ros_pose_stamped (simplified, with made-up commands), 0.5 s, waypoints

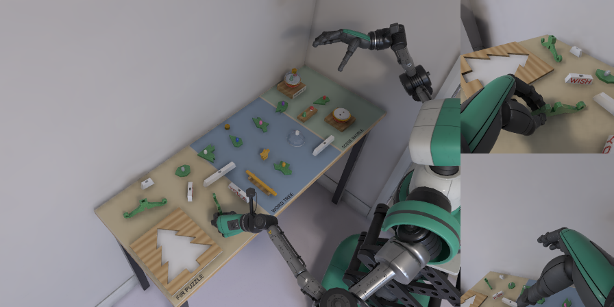R 521 -159 481, 41 75 -51, 90 -25 36, 96, tips 15 -12 123, 21 106 124, 4 106 125, -13 107 122, -28 104 102. L 651 316 36, 51 -44 -74, -65 -76 0, 5, tips 15 -36 124, 24 -56 125, 6 -56 125, -10 -40 64, -21 -39 57. Base. Camera 284 886 1235, 32 -54 -78, -86 -51 0
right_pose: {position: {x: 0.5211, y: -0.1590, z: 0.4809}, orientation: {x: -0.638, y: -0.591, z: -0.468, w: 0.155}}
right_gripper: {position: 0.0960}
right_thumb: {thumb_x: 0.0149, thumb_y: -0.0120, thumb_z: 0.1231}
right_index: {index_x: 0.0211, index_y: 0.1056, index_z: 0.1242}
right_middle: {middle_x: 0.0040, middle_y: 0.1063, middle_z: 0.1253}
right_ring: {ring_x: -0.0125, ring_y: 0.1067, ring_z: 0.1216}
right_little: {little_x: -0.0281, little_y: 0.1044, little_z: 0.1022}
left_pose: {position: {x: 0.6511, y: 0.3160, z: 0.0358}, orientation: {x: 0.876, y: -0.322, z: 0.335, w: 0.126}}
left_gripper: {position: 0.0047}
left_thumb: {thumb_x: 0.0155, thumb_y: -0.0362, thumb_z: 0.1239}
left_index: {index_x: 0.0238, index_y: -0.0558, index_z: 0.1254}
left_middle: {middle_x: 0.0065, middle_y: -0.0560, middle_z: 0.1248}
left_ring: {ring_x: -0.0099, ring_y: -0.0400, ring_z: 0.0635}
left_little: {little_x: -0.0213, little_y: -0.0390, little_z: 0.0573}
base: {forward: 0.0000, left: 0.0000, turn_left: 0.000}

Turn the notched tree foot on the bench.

right_pose: {position: {x: 0.5205, y: -0.1592, z: 0.4812}, orientation: {x: -0.640, y: -0.590, z: -0.467, w: 0.155}}
left_pose: {position: {x: 0.6517, y: 0.3162, z: 0.0688}, orientation: {x: 0.829, y: -0.430, z: 0.316, w: 0.166}}
left_gripper: {position: 0.0000}
left_thumb: {thumb_x: 0.0173, thumb_y: -0.0565, thumb_z: 0.1156}
left_index: {index_x: 0.0215, index_y: -0.0456, index_z: 0.1215}
left_middle: {middle_x: 0.0052, middle_y: -0.0469, middle_z: 0.1203}
left_ring: {ring_x: -0.0098, ring_y: -0.0410, ring_z: 0.0578}
left_little: {little_x: -0.0208, little_y: -0.0398, little_z: 0.0527}
